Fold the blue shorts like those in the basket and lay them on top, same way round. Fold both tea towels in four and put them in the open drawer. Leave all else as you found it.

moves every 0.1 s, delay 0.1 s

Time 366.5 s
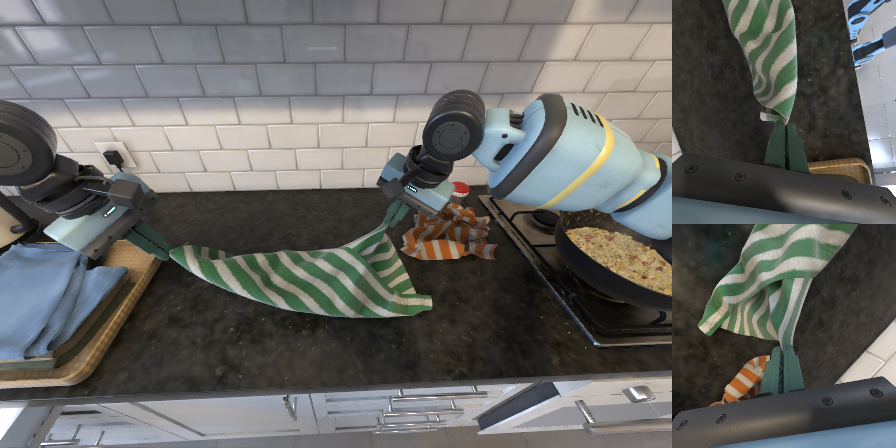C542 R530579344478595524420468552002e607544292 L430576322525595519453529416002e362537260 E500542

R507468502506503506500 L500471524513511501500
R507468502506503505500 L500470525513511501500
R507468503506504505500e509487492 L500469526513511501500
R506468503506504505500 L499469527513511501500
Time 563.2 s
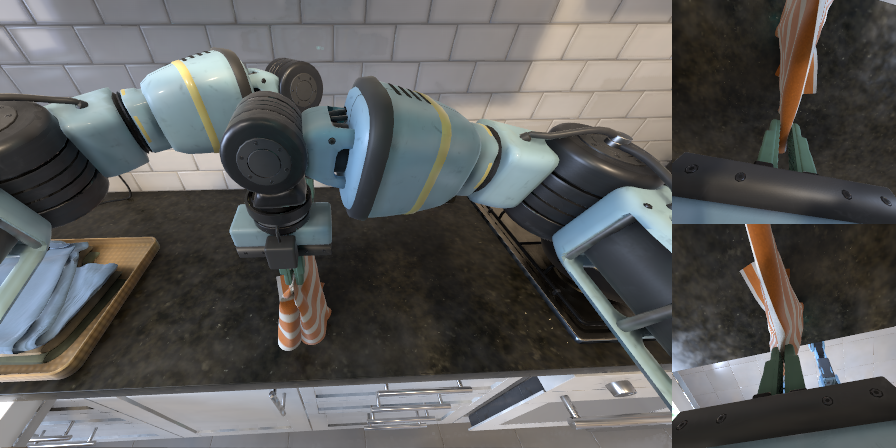C542 R486578307500600505600500502004e562536305 L485578350501600494400500498012e425530304 E500542

R500506505 L500505504
R501511509 L500511509
R501513510 L500513511500499501500
R500512509 L500512510
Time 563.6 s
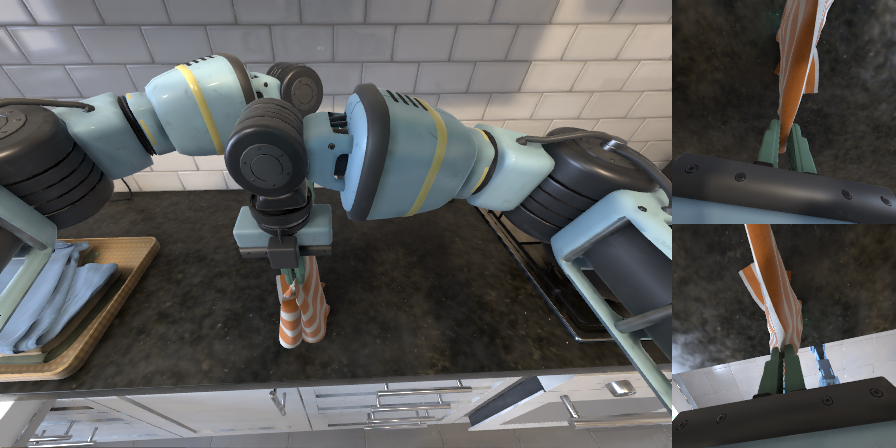C542 R486581309500600505600500502004e562538305 L485581352500600494400500498012e427532305 E500542

R500511508 L500511507501500500500
R500510506 L500510506
R500510504 L500509505
R500510504 L500509504e503501501
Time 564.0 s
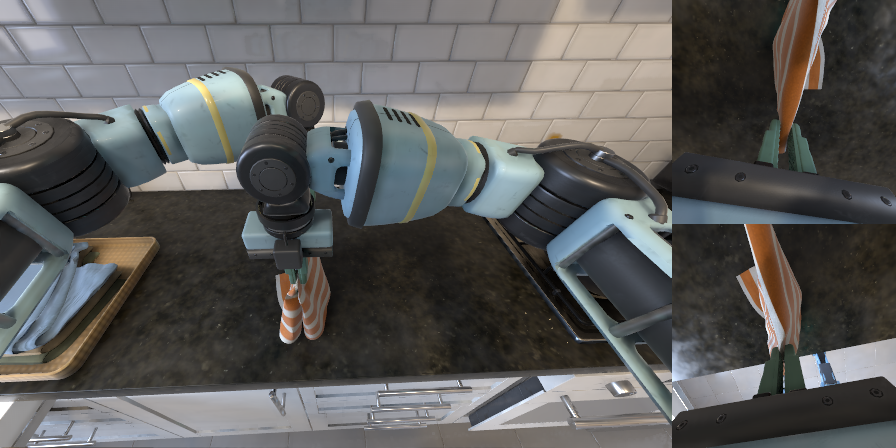C542 R486586312500600505600500502004e562541305 L485586356500600495400500498012e429535306 E500542

R500509504 L500509503
R500508503 L500508503
R500507502 L501508502
R500507502 L500507502
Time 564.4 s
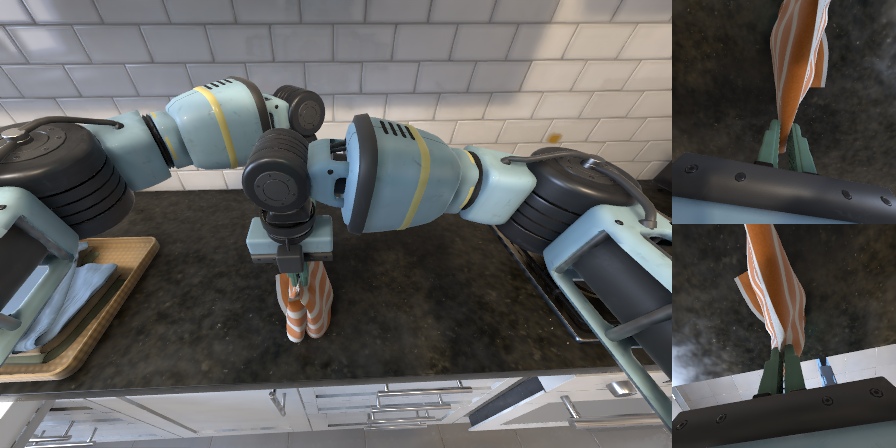C542 R486590313500600505600500502004e562543305 L485590357500600495400500498012e430536306 E500542

R501507502 L500507502
R501506501 L500506501
R500504500 L500504500
hold
